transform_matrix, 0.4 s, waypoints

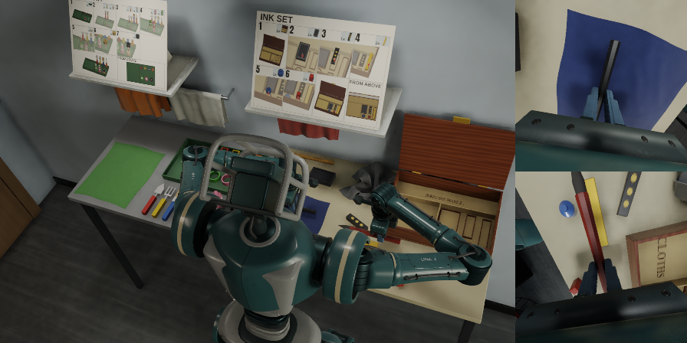R 349 -230 97, 0 0 -100, 100 -2 0, 15. L 415 103 41, 0 -1 -100, -100 -1 0, 13. Base. Camera -568 -419 1512, 56 36 -75, 39 -91 -15
right matrix: 0.019 1.000 -0.004 0.349 1.000 -0.019 -0.003 -0.230 -0.003 -0.004 -1.000 0.097; gripper: 0.015
left matrix: 0.014 -1.000 -0.004 0.415 -1.000 -0.014 -0.007 0.103 0.007 0.004 -1.000 0.041; gripper: 0.013
base: 0.000 0.000 0.000

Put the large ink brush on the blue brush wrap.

right matrix: 0.024 1.000 -0.002 0.358 1.000 -0.024 -0.001 -0.198 -0.001 -0.002 -1.000 0.096; gripper: 0.000
left matrix: -0.013 -1.000 -0.004 0.415 -1.000 0.013 -0.007 0.105 0.007 0.004 -1.000 0.019; gripper: 0.000
